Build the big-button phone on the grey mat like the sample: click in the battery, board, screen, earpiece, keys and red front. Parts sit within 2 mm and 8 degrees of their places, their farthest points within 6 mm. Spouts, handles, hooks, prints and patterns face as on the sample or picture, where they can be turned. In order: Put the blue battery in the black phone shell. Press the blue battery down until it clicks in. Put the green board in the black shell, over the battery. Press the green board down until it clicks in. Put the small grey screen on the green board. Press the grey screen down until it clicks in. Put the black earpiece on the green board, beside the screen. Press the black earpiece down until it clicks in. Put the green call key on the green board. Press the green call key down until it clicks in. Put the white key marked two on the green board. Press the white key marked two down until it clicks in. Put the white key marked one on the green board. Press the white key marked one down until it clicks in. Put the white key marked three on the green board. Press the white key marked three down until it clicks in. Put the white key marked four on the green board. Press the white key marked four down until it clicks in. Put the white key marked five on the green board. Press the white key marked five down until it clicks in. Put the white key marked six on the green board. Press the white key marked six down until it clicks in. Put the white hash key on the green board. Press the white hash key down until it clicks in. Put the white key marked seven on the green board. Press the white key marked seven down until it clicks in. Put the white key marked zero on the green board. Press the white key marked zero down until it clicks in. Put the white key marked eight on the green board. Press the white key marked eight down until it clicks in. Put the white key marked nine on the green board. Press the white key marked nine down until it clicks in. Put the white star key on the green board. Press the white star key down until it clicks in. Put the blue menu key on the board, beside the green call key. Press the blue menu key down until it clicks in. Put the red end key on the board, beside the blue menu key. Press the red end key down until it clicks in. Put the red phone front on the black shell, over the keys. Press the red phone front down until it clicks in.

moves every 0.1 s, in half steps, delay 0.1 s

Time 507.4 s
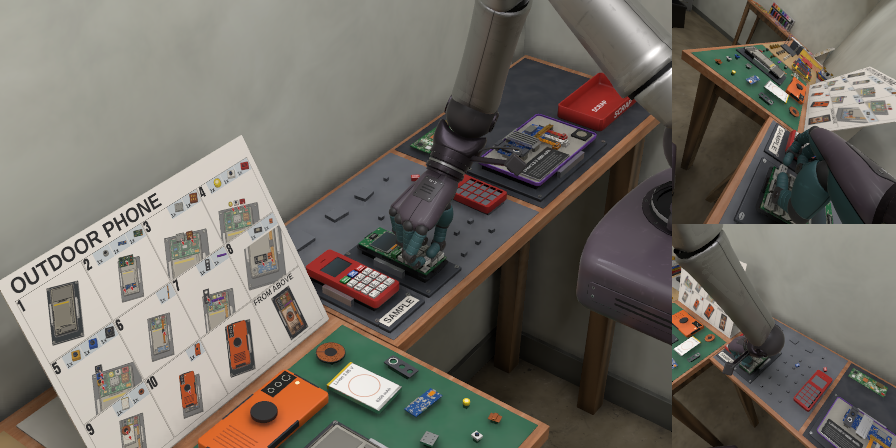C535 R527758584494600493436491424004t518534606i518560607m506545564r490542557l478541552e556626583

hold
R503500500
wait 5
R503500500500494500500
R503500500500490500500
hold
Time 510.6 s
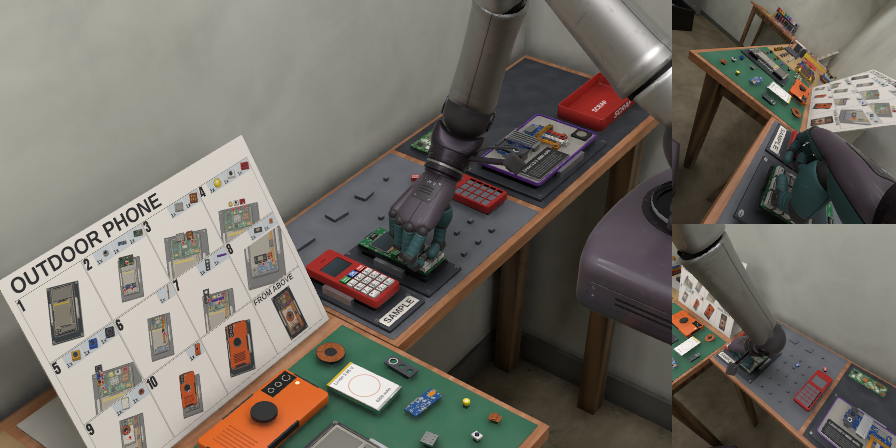C535 R527757584494599492439490422007t518532606i518563608m506544574r490541565l478540559e556627583

R508470516479500517500r500499501
R506478515481500515500l501499501
R507486508487500510500
hold
hold
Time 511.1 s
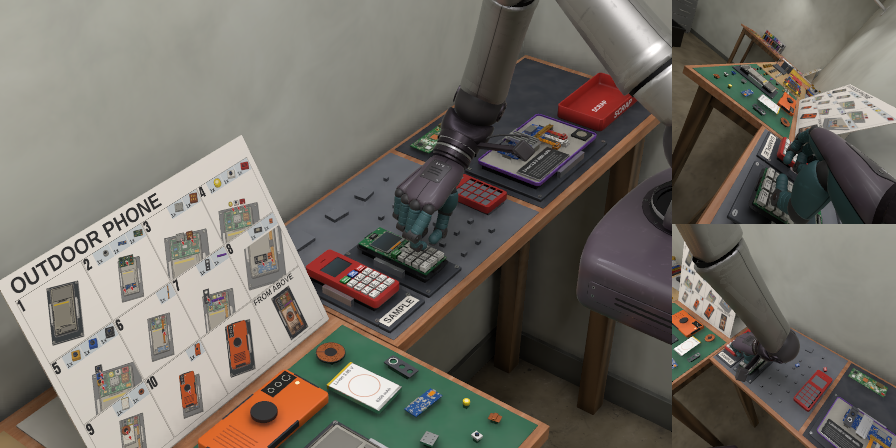C535 R528753587485597481440475424007t518532606i518563608m506544574r490540566l479539560e559628589

R500500500499500502500
R500500500
hold
Rt503501501i499504502m500500501
Rt524514502i498522510m499502517r500500505l500500501
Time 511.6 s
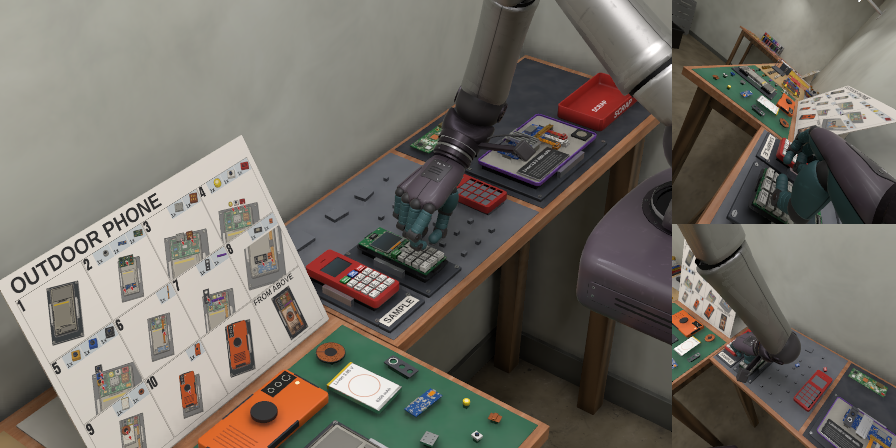C535 R528753587484597480440474424007t518532607i518563608m506544574r490540566l479539560e559628590

Rt542531495i500546509m498527545r498509535l500500513
Rt543547482i504567492m497579544r494551554l492522540
Rt522553470i510557480m499599515r492596531l481563537
Rt495547469m500582482r492589501l480580511
R503498500t490527480r499556477l486558489
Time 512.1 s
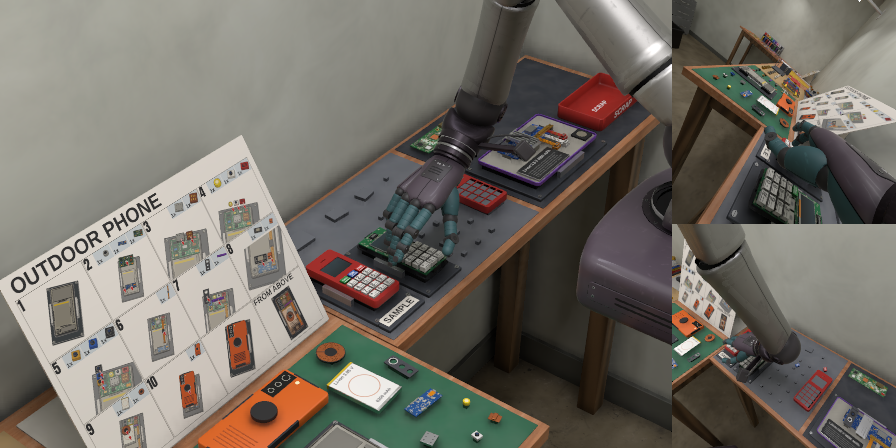C535 R528753587484597480440474424033t567592582i525640601m504640614r482624614l462594603e559628590

Rt495510491i501499502m501510491l496522488
Rt500492505i494477519m500481513r502498502
Rt495477513i491444530m499433520r503451520l502483510
Rt482464514i492419522m501402489r506409501l512441507
Rt470456503i497430507m502420459r507411462l518427482
